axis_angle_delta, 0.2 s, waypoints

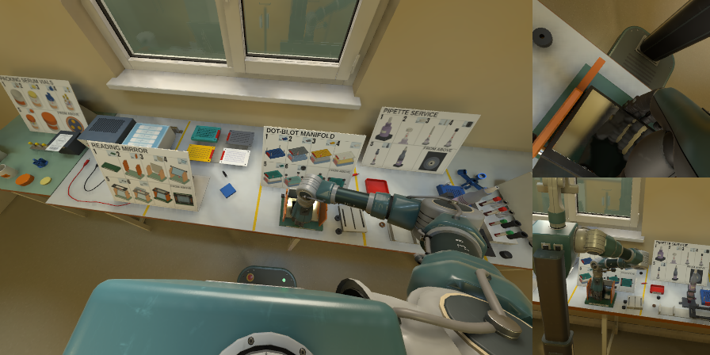R 397 -143 68, 51 -5 -86, -86 3 -51, 96, tips 15 -9 124, 20 104 125, 4 100 126, -13 100 121, -28 97 106. Base. Head 4 60. Camera 119 1 805, 50 4 -87, 7 -100 0

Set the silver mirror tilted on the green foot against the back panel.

position: 0.0 0.0 0.1; rotation: 0.03 1.00 0.05 1.2; gripper: 8.1; thumb: -0.1 0.8 0.1; index: 0.0 -0.2 0.1; middle: 0.0 -0.2 0.0; ring: 0.0 -0.3 0.0; little: 0.0 0.2 0.0
